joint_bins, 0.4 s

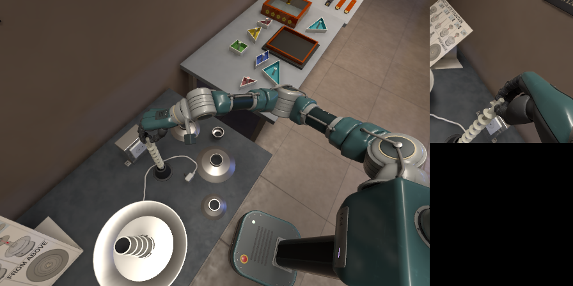R joints 59 38 -52 95 47 -57 29, 674 -76 307, 25 20 -95, 90 32 30, 0, tips 15 43 123, 22 64 127, 5 51 123, -10 40 66, -21 39 60. Torso joints 717. Base. Camera 418 161 898, 9 -46 -88, -93 -35 8

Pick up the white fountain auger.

138 130 125 129 135 123 130 0 127 122 130 128 128 128 127 129 128 128 128 128 128 128 128 127 128 128 128
